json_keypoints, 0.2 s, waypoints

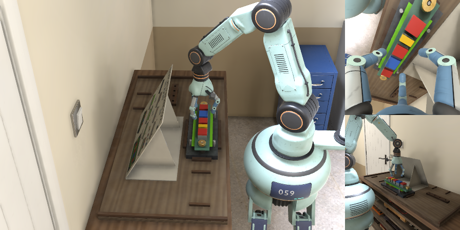R -184 -345 146, 0 1 -100, 1 -100 -1, 78, tips 0 -47 146, 41 24 147, -41 24 146. Base. Camera 1344 -292 1165, -82 -9 -56, -9 100 -3
{"arm": {"points": [-183.9, -346.3, 266.4, -184.2, -296.1, 146.8, -183.1, -394.6, 146.0], "thumb": [0.0, -47.1, 146.4], "index": [41.0, 23.9, 146.6], "middle": [-40.8, 23.6, 146.5]}, "base": [0.0, 0.0, 0.000]}

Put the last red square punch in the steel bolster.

{"arm": {"points": [-184.0, -318.3, 294.0, -184.7, -267.8, 174.3, -183.6, -367.6, 173.8], "thumb": [0.0, -47.6, 146.4], "index": [41.8, 24.5, 146.5], "middle": [-41.4, 24.0, 146.5]}, "base": [-0.1, 0.0, 0.000]}
